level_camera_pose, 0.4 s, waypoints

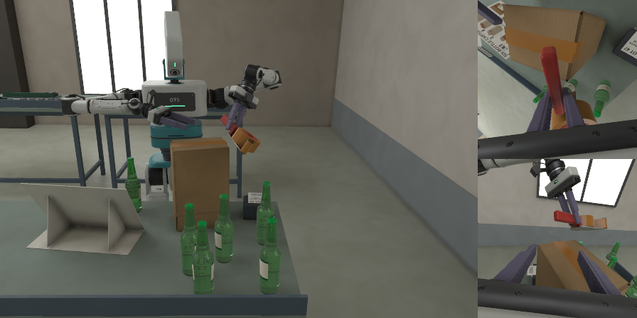R -217 415 1597, 94 24 -24, -25 0 -97, 88. L -25 403 1487, -34 83 -43, 72 53 45, 22. Base. Camera 1592, 0 34 94, 100 -1 0
R446604649594524476475500403088 L494601622466583457572553545022 B500500500

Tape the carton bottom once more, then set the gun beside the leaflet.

L484605612485590458598517501000
